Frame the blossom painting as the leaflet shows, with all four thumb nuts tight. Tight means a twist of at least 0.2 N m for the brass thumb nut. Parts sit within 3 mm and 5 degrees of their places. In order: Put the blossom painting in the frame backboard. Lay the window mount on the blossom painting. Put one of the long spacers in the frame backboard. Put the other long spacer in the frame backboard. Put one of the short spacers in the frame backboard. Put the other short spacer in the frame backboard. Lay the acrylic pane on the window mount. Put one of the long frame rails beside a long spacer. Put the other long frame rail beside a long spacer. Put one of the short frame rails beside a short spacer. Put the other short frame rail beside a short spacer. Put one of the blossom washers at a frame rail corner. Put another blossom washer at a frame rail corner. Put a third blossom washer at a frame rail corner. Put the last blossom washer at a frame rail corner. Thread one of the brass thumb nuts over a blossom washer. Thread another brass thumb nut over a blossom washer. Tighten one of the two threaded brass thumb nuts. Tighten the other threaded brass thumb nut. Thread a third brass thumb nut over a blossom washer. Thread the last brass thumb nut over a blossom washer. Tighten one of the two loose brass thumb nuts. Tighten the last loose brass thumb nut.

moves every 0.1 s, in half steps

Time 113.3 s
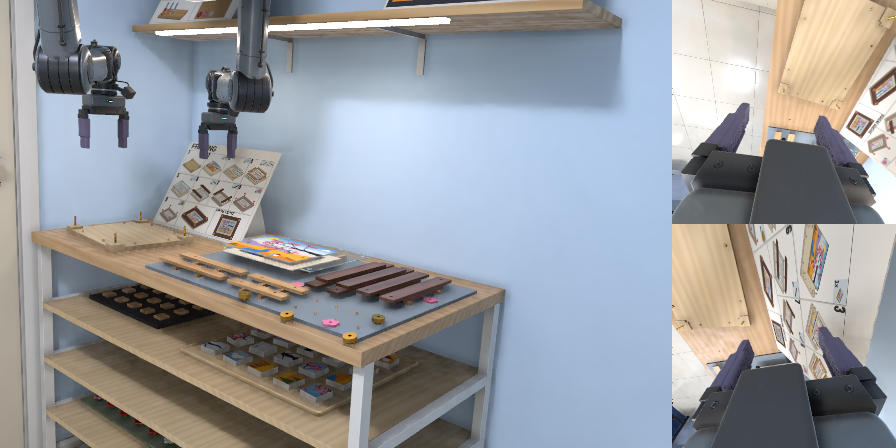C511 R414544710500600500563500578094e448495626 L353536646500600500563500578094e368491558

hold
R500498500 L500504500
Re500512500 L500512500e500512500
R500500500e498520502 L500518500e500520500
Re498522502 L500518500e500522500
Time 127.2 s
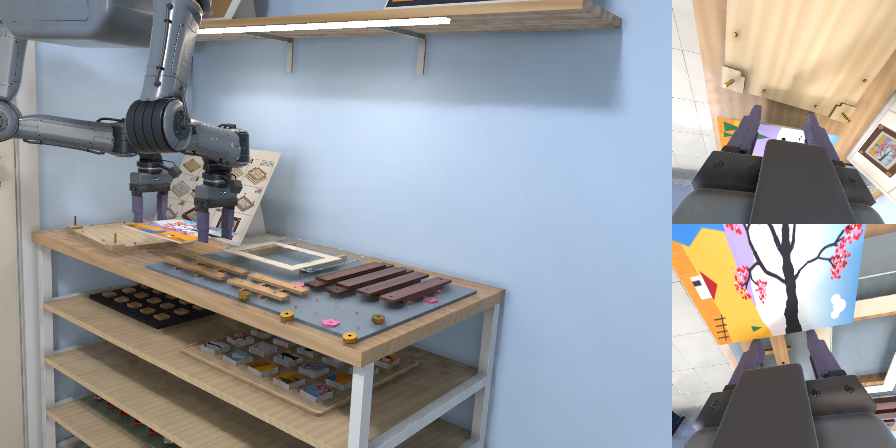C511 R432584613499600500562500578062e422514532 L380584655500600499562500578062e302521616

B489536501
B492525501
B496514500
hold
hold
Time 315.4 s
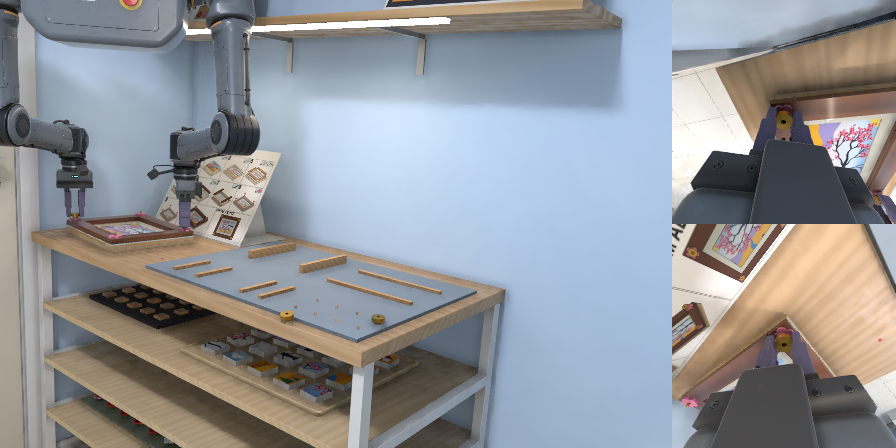C511 R398590677500600500529500404023e444519603 L315590688500600500589500546023e313522599

R502500500500602500500 L500500498500604500500
R502500500500602500500 L500500498500604500500
R500500498500602500500 L498500498500602500500
R500500498500600500500 L498500500500602500500
R500500498500600500500 L498500500500602500500
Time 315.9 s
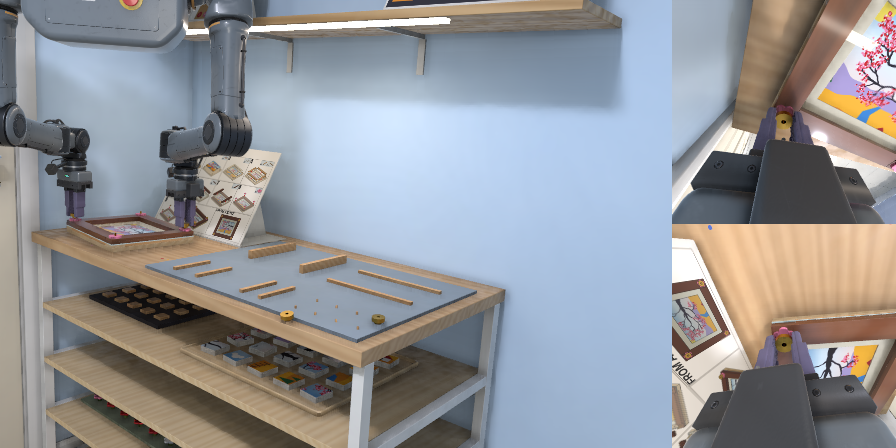C511 R398590677500600500430500429023e439520604 L316590688500600500582500443023e311522599

R500500500500602500500 L498500500502602500500
R500500500500602500500e462502505 L498500500500602500500
R500500500502594500500 L498500500500596500500
R500500500500558500500 L498500500500560500500
R500500500500520500500 L498500500500522500500
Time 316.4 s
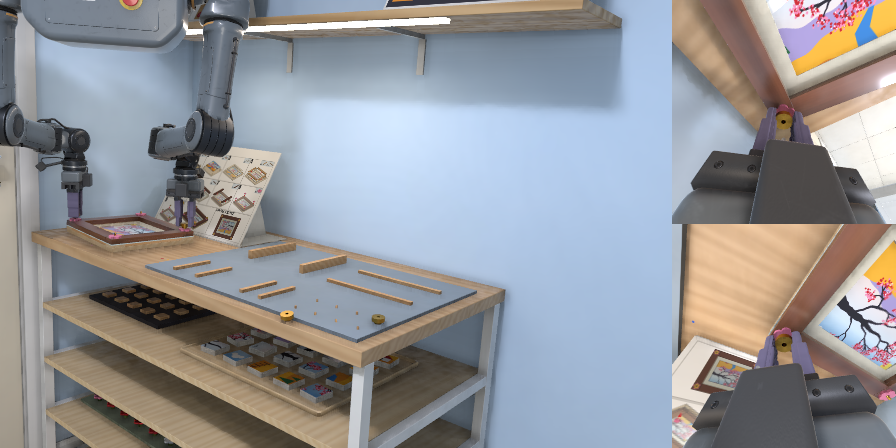C511 R398590677500600500400500505023e429520605 L316590688501600500512500401023e309522602

hold
hold
R500500500500498500510 L498500500500498500510
hold
hold
hold
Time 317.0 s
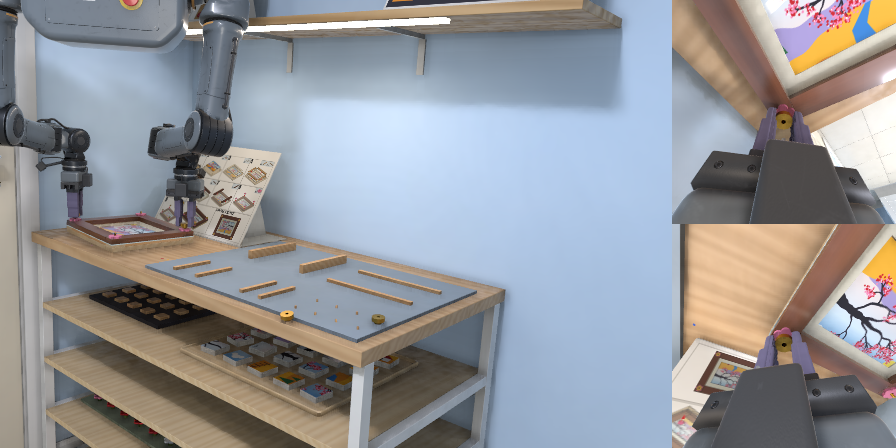C511 R398590677500600500400500506023e428520605 L316590688501600500511500401023e309522602

hold
hold
R500500500500494500500 L500500500500494500500
R500500500500456500500 L500500500500456500500
R500500500500418500500 L500500500500418500500
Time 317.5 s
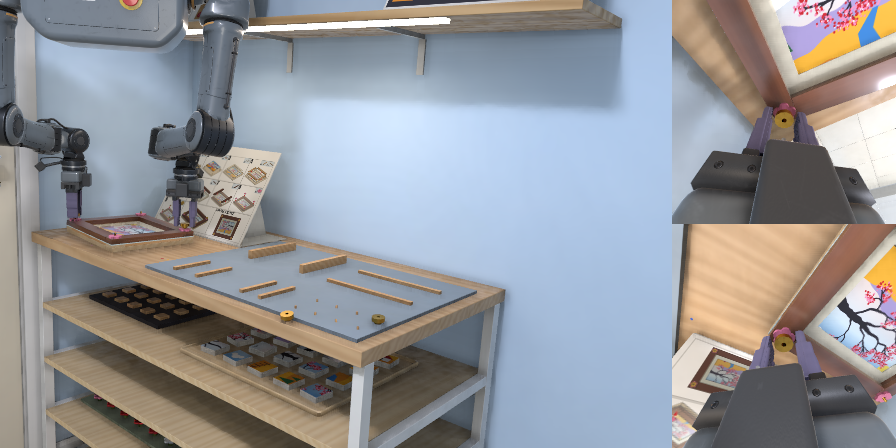C511 R398590677500600500400500492033e431520605 L315590688500600500525500403033e309522602

R502500500500402500500 L504500500500402500500
R500500498500398500500 L502500500500398500500
R498500500500398500500 L500500500500398500500
R500500500500398502500 L500500500500398502500
R500498500500398502500 L500500500500398502500
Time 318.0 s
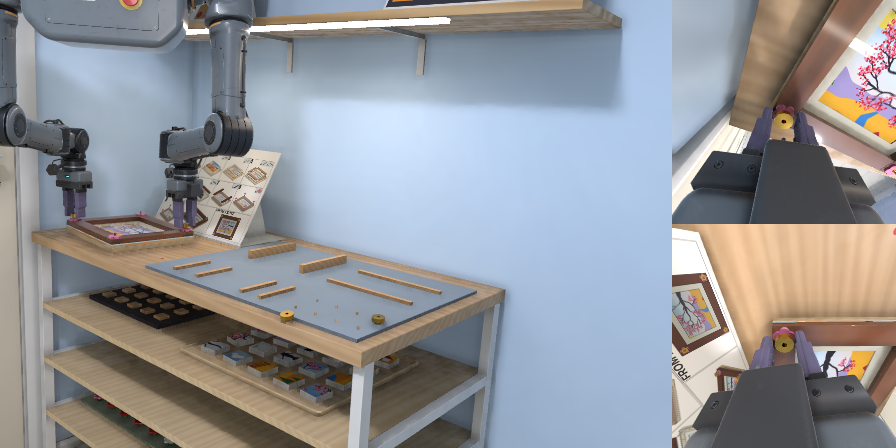C511 R398590677501600500451500413033e440520604 L315590688500600500594500466033e312522599

R498498500500398502500 L498500500500398500500
R500500500500398500500 L500500500500398500500
R502500500500400500500 L500500500500398500500
R500500500500398500500 L500500500500398500500
R498500500500398502500 L500500500500398500500
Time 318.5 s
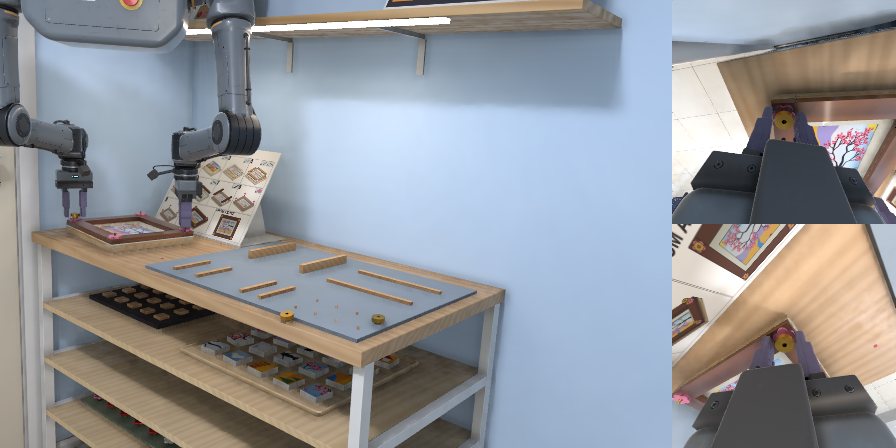C511 R398590677501600500545500411033e445519602 L315590688501600500580499560033e314522599

R500500500500400502500 L500500500498400500500
R500500500500400500500 L502500500498400500500
R500500500500398500500 L500500502500398502500
R500500502498398500500 L500500502500398502500
R498500500498398500500 L500500500500398500500
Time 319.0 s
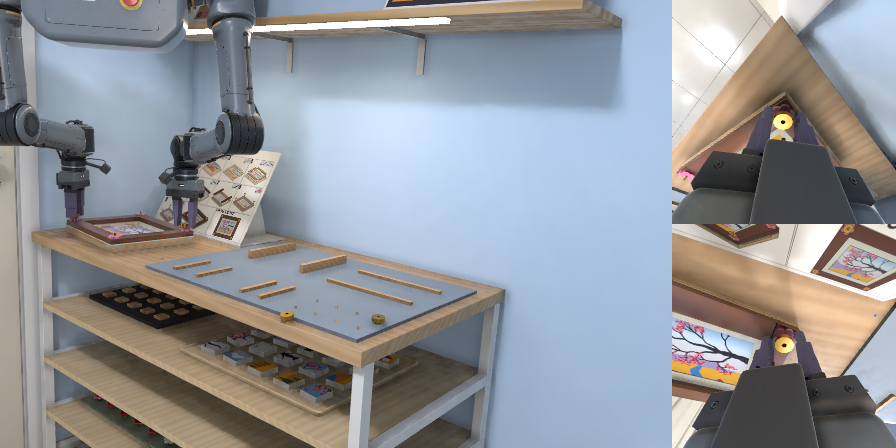C511 R398590677500600500599500488033e447519602 L315590688500600500495500600033e318522603

R500500500500398500500 L500500500500400500500
R502500500500398500500 L500500500498400500500
R500500500500406500500 L500500500498406500500
R498500502500442500500e495504514 L500500500500442500500e513498515
R500500500 L500500500500480502500
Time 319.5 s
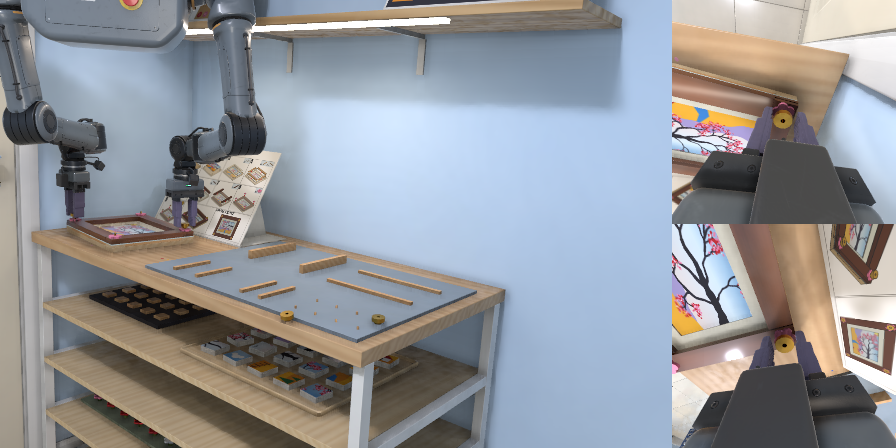C511 R398590677500600501577499564033e448519606 L315590688501600500424500565033e324521609

hold
hold
R500500500498500500467 L502500500500502500467
hold
hold
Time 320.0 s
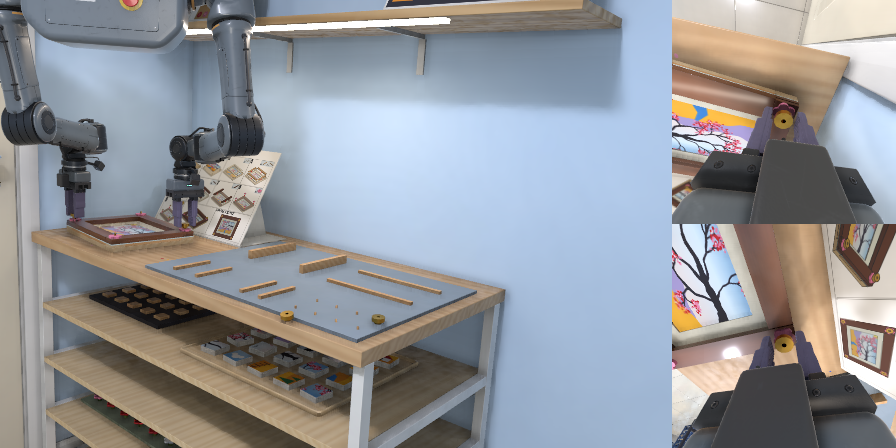C511 R398590677501600500575500567033e447520606 L315590688500600500422500562033e324521609

hold
L500500500
hold
R500500500500508500500 L498500500500508500500
R500500500500544500500 L498500500500544500500
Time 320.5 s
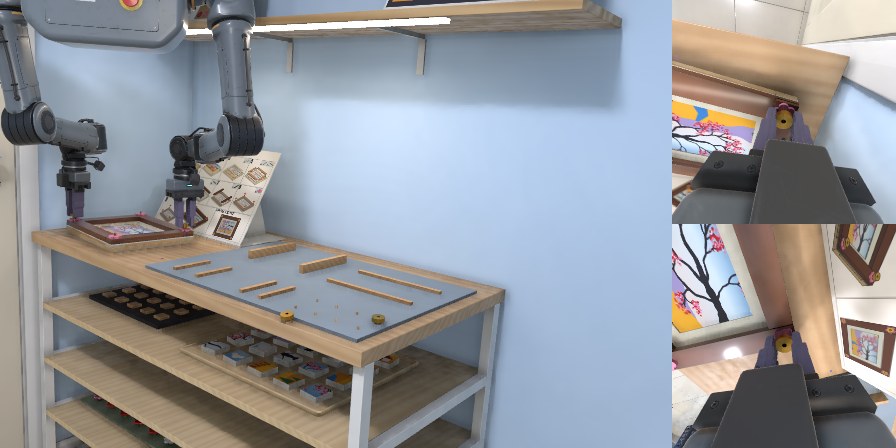C511 R398590677500600500576500565023e447520605 L315590688500600500424500564023e323521609

R500500500502582500500 L498500500500582500500
R500500500502600500500 L498500500500600500500
R500500500500604500500 L498500500500602500500
R500500500500604500500 L498500500500604500500
R500500500500604500500 L498500500500604500500
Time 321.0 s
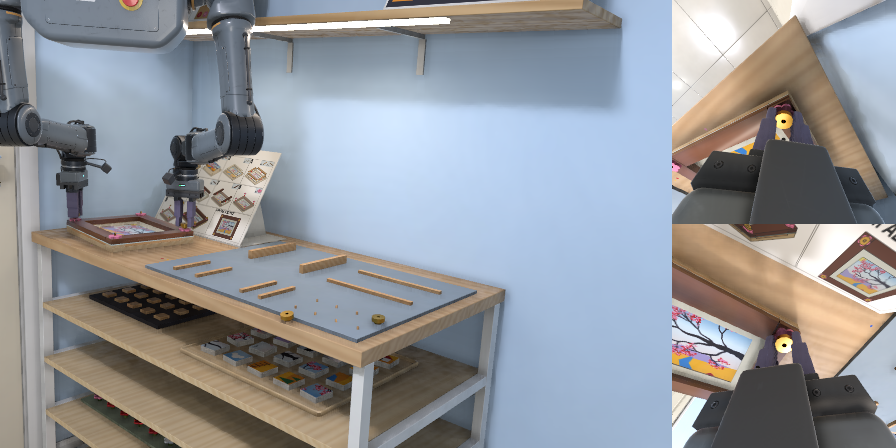C511 R398590677500600500598500481023e447519602 L315590688501600500501500600023e317522603

R500500500500602500500 L498500500500604500500
R500500500500602500500 L498500500500604500500
R500500500502602500500 L498500500502604500500
R500500500502602500500 L498500500502604500500
R498500500500602500500 L498500500500604500500
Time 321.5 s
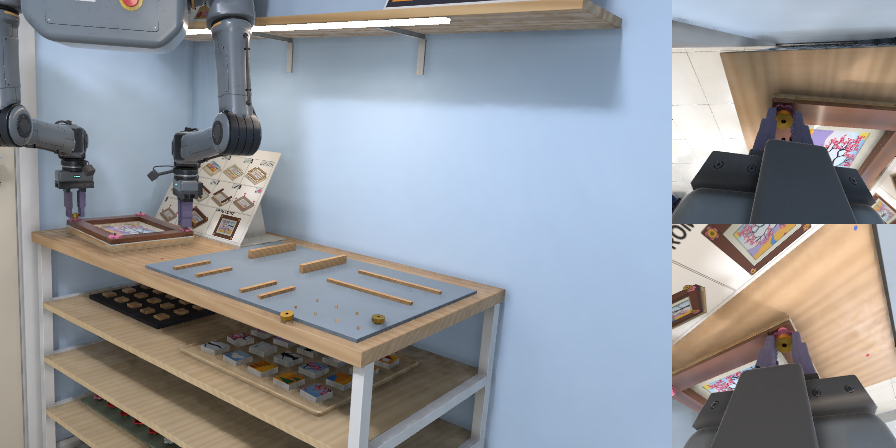C511 R398590677500600500538500408023e445519602 L315590688501600500584499554023e314522599

R498500502500602500500 L498500500500604500500
R498500502500602500500 L498500500502604500500
R498500502500602500500 L498500500502604500500
R498500502502602500500e482502503 L498500500502604500500
R498500502502602500500 L498500500500604500500
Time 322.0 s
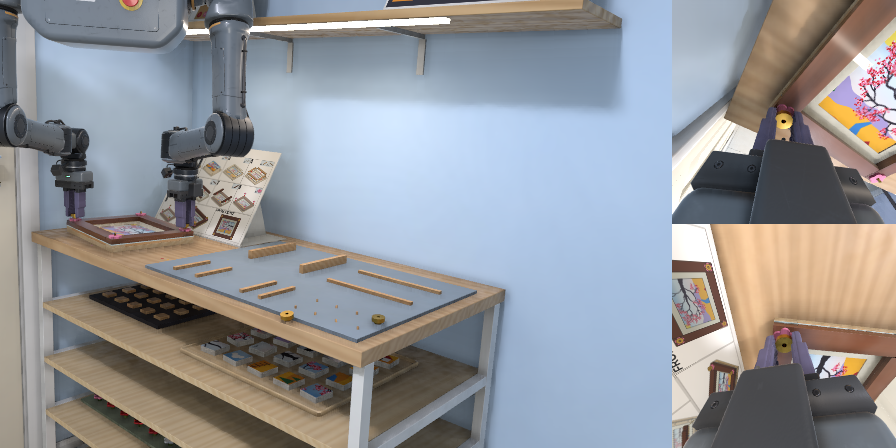C511 R398590677500600500444500417023e440520604 L315590688501600500592499460023e312522599

R498500502500600500500 L498500500500604500500
R500500502500602500500 L498500502502604500500
R498500502502602500500 L498500502502602500500
R498500502502594500500e456500501 L498500502502596500500
R498500502500558500500 L498500502502560502500
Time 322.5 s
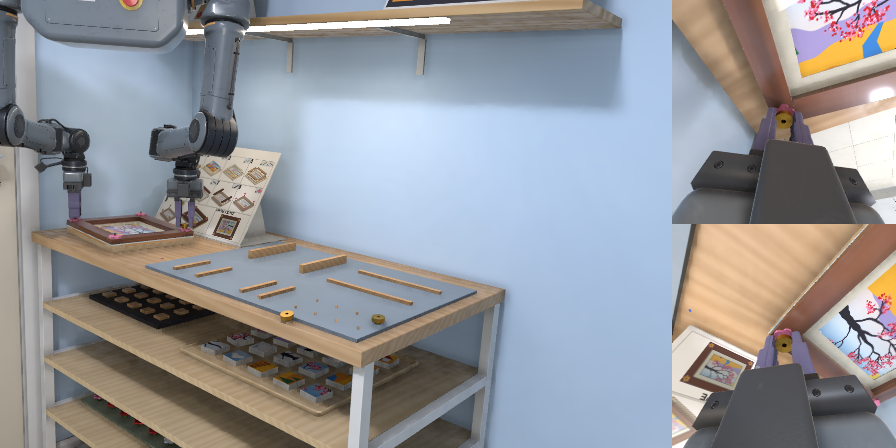C511 R398590677500600500400500497023e430521605 L316590688501600500520500402023e309522602

R500500502500520500500
L498500502500504500500
hold
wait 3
R500500502500500500510 L498500500500500500510
hold
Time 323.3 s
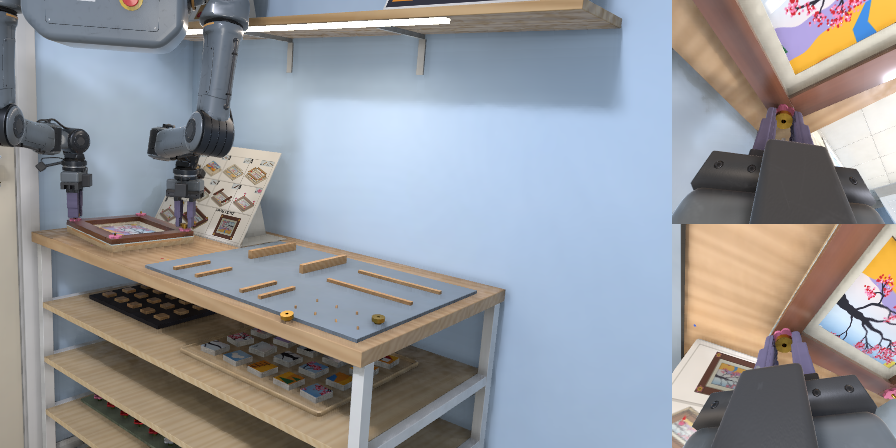C511 R398590677500600500400500507023e429521606 L316590688501600500511500401023e309522602

hold
hold
hold
hold
R498500500500476500500 L502500500500476500500
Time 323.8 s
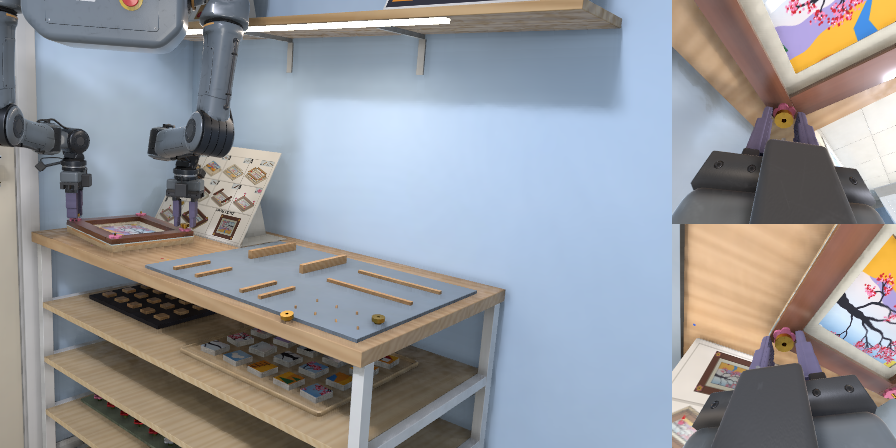C511 R398590677500600500400500504033e429521606 L315590688501600500513500401033e309522602

R498500500500434500500 L500500500500434500500
R502500500500406500500 L502500500500406500500
R502500498500398500500 L502500500500400500500
R500500498500398502500 L500500500500398502500
R498500500500398502500 L500500500500398502500
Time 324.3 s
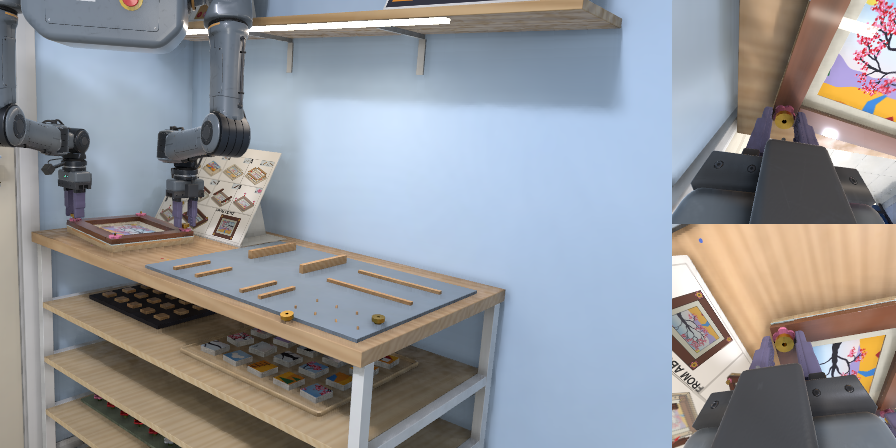C511 R398590677500600500435500424033e438520605 L315590688500600500586500448033e311522599

R500500500500398500500 L500500500500398500500
R502500500500398500500 L500500500500398500500
R500500500500400502500 L500500500500398500500
R498500498500400502500 L500500500500400500500
R500498500500400500500 L500500500500400500500
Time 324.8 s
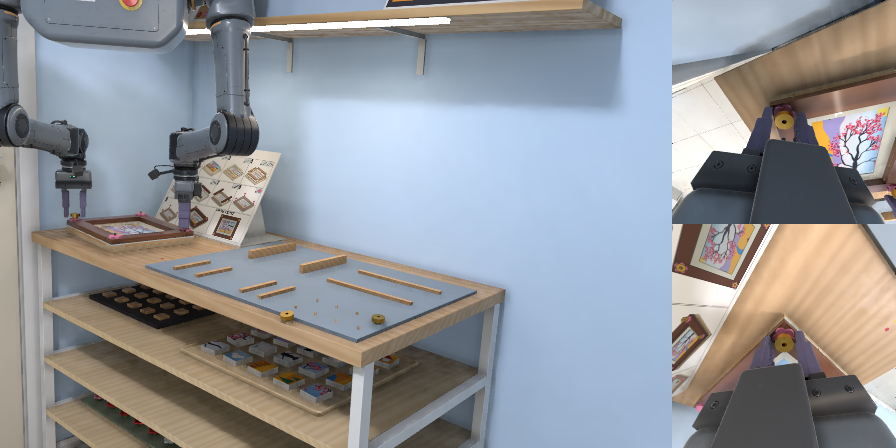C511 R398590677500600500526500404033e444519602 L315590688501600500591499542033e313522599

R502500502500398500500 L500500500500398500500
R500500502500398500500 L500500500500398500500
R498500498498398500500 L500500500498398502500
R500500500498398500500 L500500500498398502500
R500500502500400502500 L500498502500400500500
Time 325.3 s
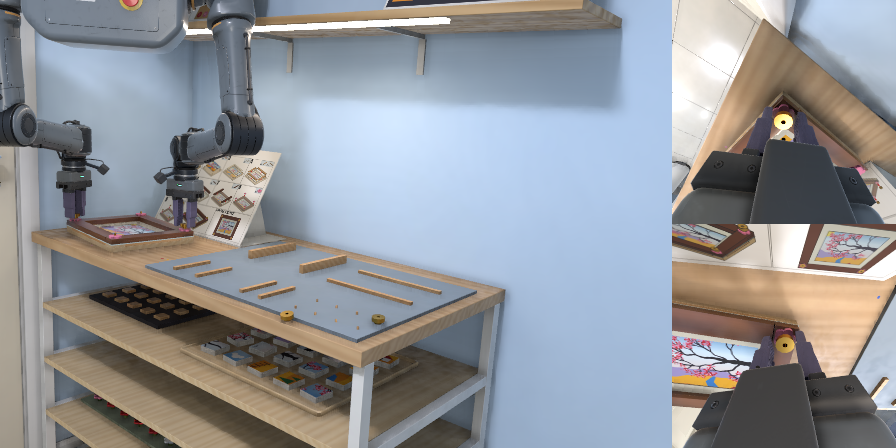C511 R398590677501600500595499469033e447519602 L315590688500600500515500599033e316522602

R500500500500422502500 L500500500500398500500
R500500498500464500500 L500502500500398500500
R500500500500492500500 L500500502500400500500
L500500500498400500500
L500500498498422500500
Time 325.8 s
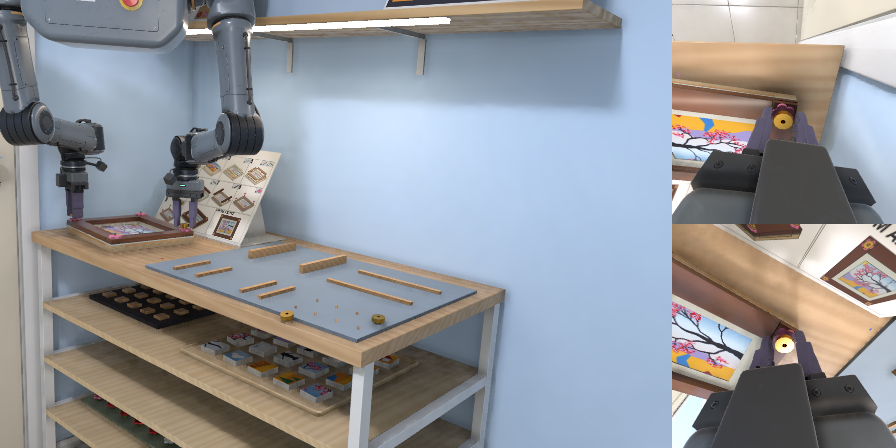C511 R398590677500600500600500494033e447519602 L315590688501600500433500574033e323521608

L500500500500462502500
hold
hold
hold
R500500500500500500467 L500500500498502500467
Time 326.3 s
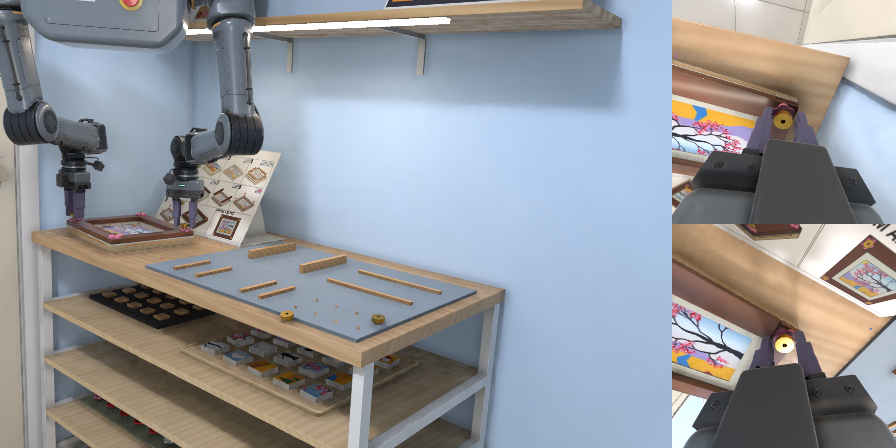C511 R398590677500600500600500494033e447519602 L315590688500600500422500562033e325521609

hold
L500500500500500500500
L500500500
hold
hold
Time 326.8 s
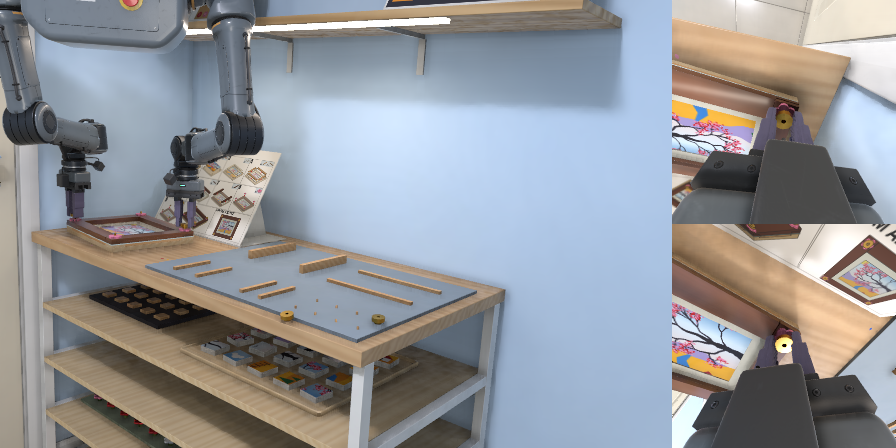C511 R398590677500600500600500494023e447519602 L315590688500600500422500562023e324521610

R500500500500524500500 L498500500500524500500
R500500500500568500500 L498500500500566500500
R498500500500596500500 L498500500500594500500
R498500500500604500500 L498500500502602500500
R498500500500606500500 L498500500502604500500
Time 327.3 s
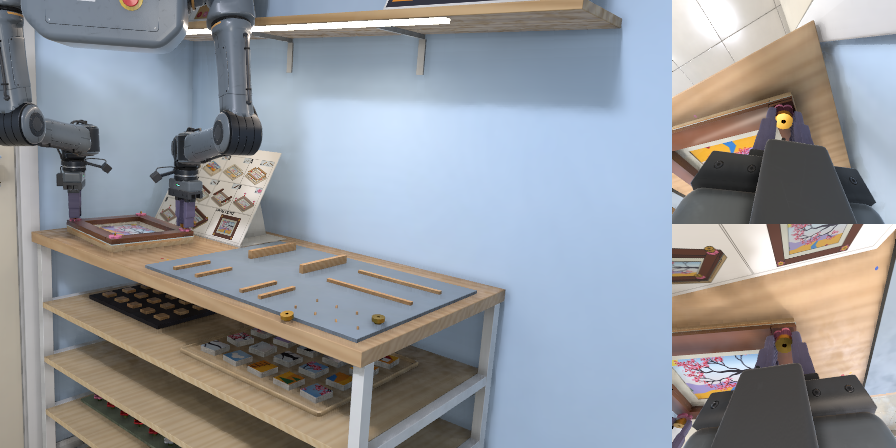C511 R398590677500600500570500428023e446519602 L315590688501600500482500598023e319522605

R498500500500606500500 L498500500500604500500
R498500500500606500500e492500501 L498500500500604500500
R498500500500606500500 L498500500502604500500
R498500502500606500500 L498500500502604500500
R498500502500604500500 L498500500502604500500
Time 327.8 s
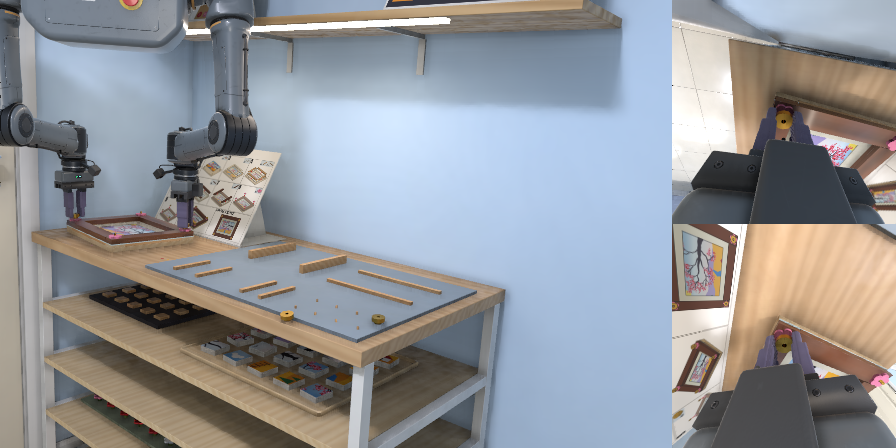C511 R398590677500600500476500403023e443519602 L316590688501600500572500570023e315522600

R498500502500604500500 L498500502502604500500
R498500502500606500500 L498500502502604500500
R498500502502606500500 L498500502502604500500
R498500502502604500500e470504506 L498500500502604500500
R498500502500604500500 L498500500502604500500
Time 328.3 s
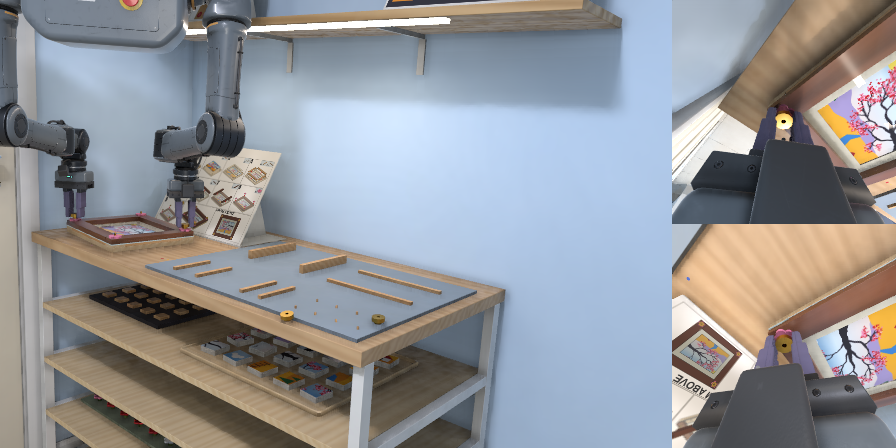C511 R398590676500600500405500468023e435520605 L316590688501600500598499479023e312522599

R498500502500606500500 L498500502502604500500
R498500502500582500500 L498500502500604500500
R498500502500538500500 L498500502500604500500
L498500502502604500500
L498500502502604500500
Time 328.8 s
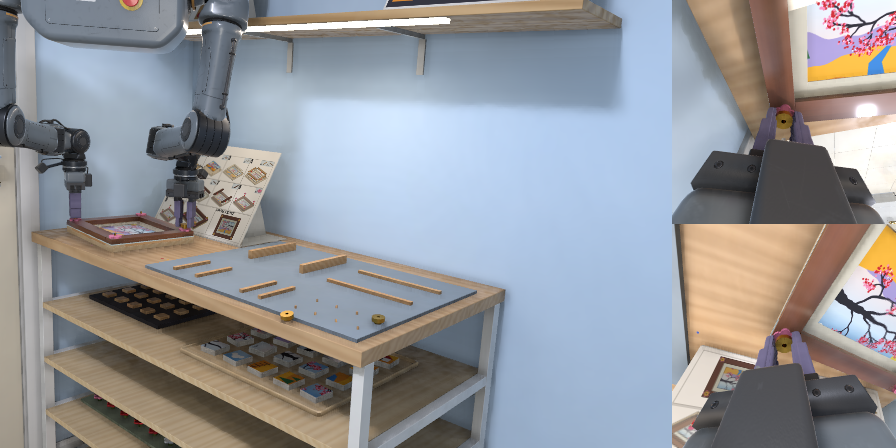C511 R398590676500600500401500515023e427520605 L316590688501600500537499407023e310522601

L498500502502580500500
L498500502502540500500
hold
hold
R500500502500500500510 L498500500500500500510
hold
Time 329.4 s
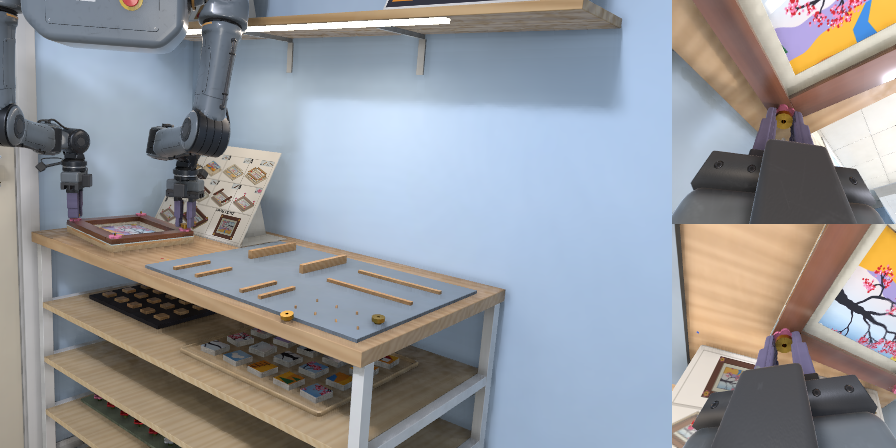C511 R398590676500600500401500515023e427520605 L316590688501600500511499401023e309522603

hold
hold
hold
hold
R500500500500494500500 L500500500500492500500
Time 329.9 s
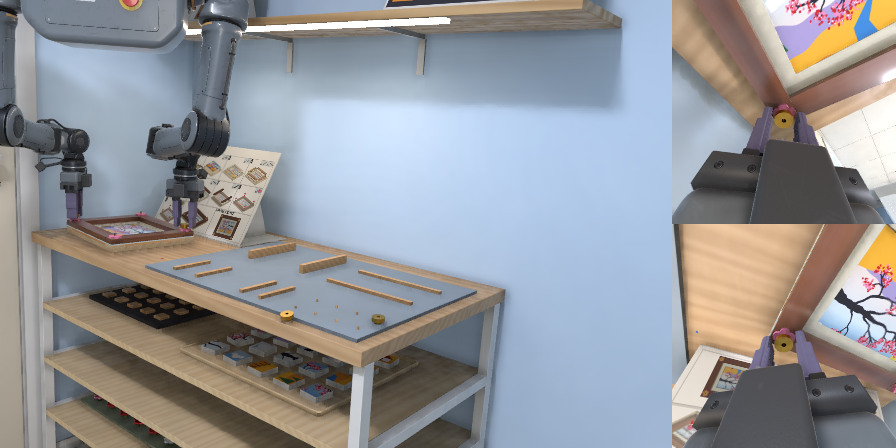C511 R398590677500600500401500514033e427520606 L315590688501600500512500401033e309522602

R500500500500456500500 L500500502500456502500
R500500500500418500500e549500493 L502500500500418502500
R502500500500400500500 L502500498500402500500
R502500498500398500500 L502500498500398500500
R498500500500398502500 L500500502500398500500
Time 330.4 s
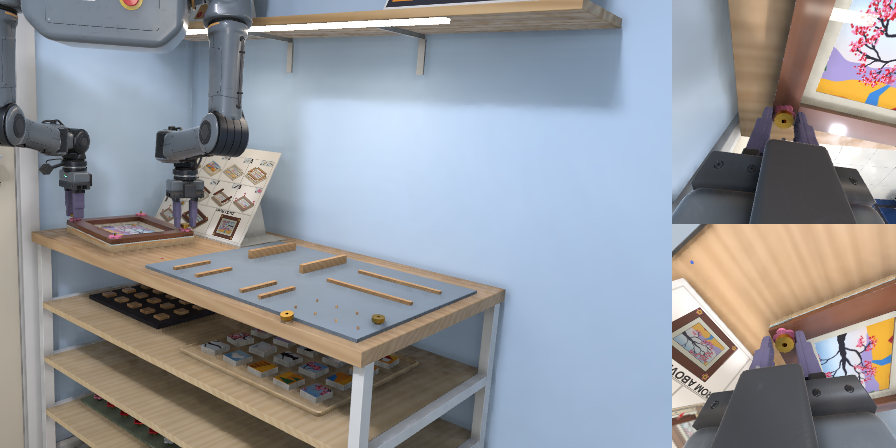C511 R398590677501600500416501446033e437520605 L315590688500600500574499433033e311522600

R498500500500398502500 L500500502500398500500
R500500500500398502500 L500500500500398500500
R502498500500398502500 L500500498500398502500
R500498498500398500500 L500500500500398502500
R500500498500398500500 L500500500500400500500
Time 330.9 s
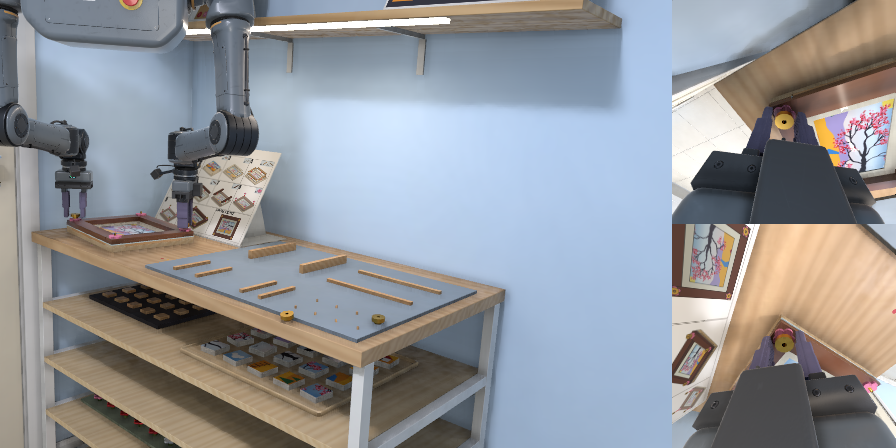C511 R398590677501600500509500400033e444519603 L315590688500600500594500533033e313522599

R500500500500398502500 L500500500500398500500
R500500500500400502500 L500500500500398500500
R500500500500400500500 L500500500500398500500
R500500500500398500500 L500500500500398500500
R500500502500398500500 L500500502498400500500
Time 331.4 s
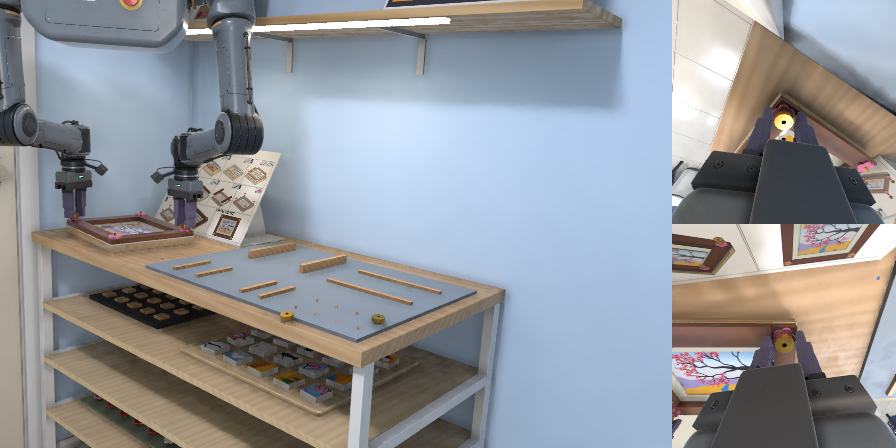C511 R398590677500600500588500452033e447519602 L315590688501600500524499597033e317522601

R498500500500406500500 L500500500498406500500
R500500500500442500500 L500500500500442502500
R500500498498480500500 L500500500500480502500
hold
hold
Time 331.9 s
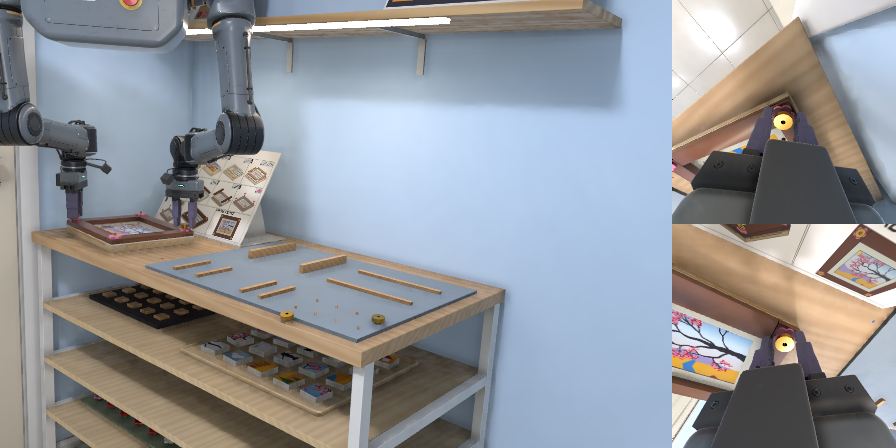C511 R398590676501600500599499486033e447519602 L315590688500600500488500599033e318522604

R500500502500502500467 L500500500500502500467
hold
R500500500
hold
hold
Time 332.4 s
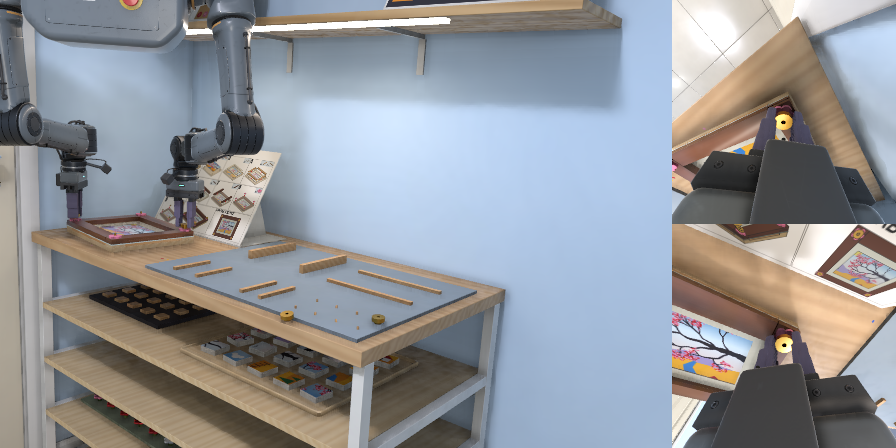C511 R398590677501600500599499485023e447519603 L315590688500600500489500599023e318522604

hold
R500500500500506502500 L500500500500508500500
R500500500500544502500 L500500500500544500500
R500500500502582500500 L500500500500582500500
R498500500502600500500 L500500500500598500500
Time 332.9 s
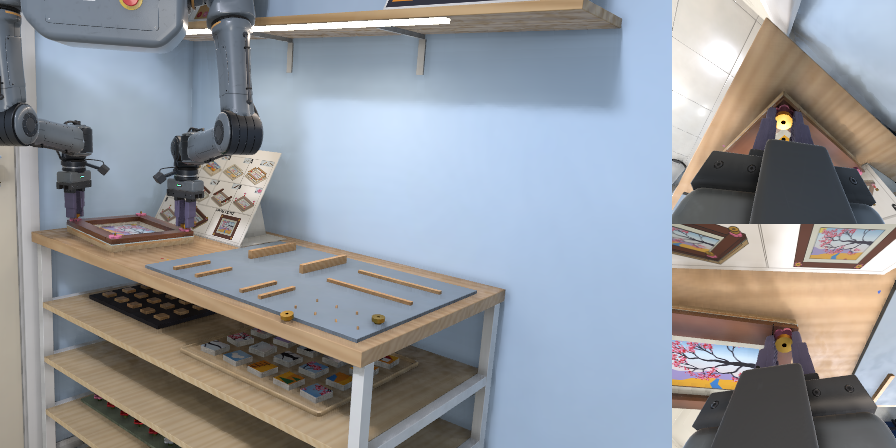C511 R398590677500600500584500446023e446519602 L315590688500600500530500595023e317522602

R498500500500604500500 L500500500500604500500
R498500500500602500500 L500500500500604500500
R498500500500602500500 L500500500500602500500
R498500500500604500500e490502501 L500500500500602500500
R498500500500604500500 L498500500500604500500
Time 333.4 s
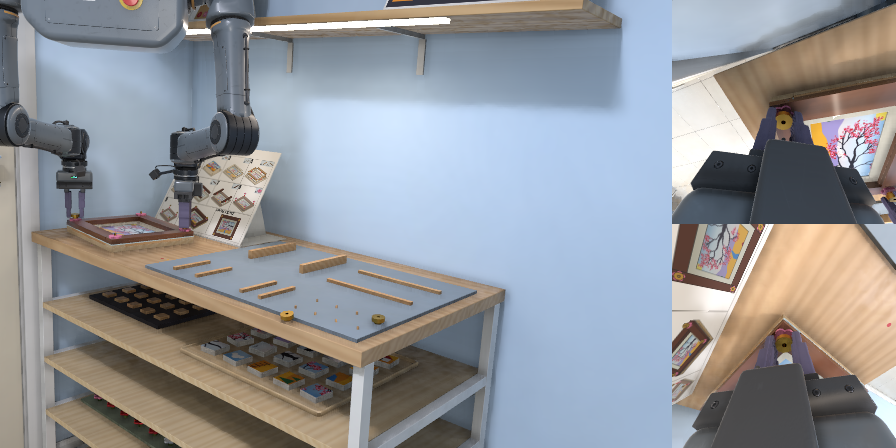C511 R398590677500600500501500400023e444519602 L315591688500600500596500527023e313522599

R498500500500602500500 L498500500500604500500
R498500500500602500500 L498500498500602500500
R498500500502602500500 L498500498500602500500
R498500500502602500500 L498500500500602500500
R498500500500602500500 L496500500500602498500
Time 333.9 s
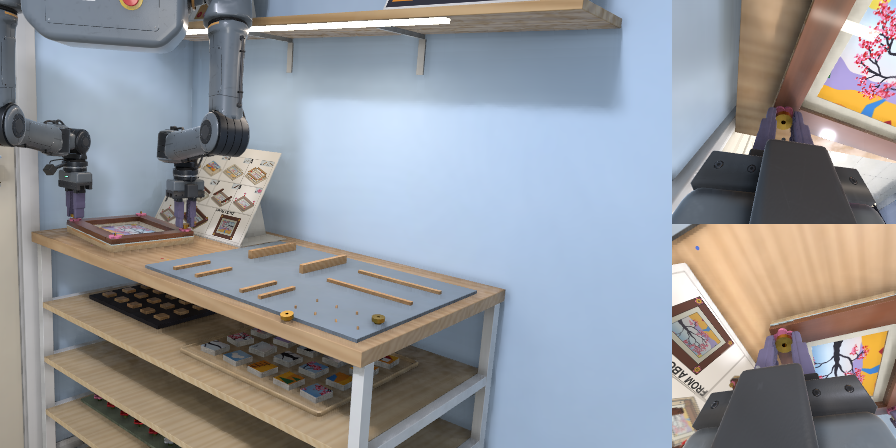C511 R398590676500600500418500443023e438520604 L316591688500600500576500435023e311522599

R498500502500602500500e464504506 L496500500500602498500
R500500502500602500500 L496500500500602500500
R500500502500596500500 L496500500500596502500
R498500502500560500500 L496500500502558500500
R498500502500520500500 L494500502502518500500
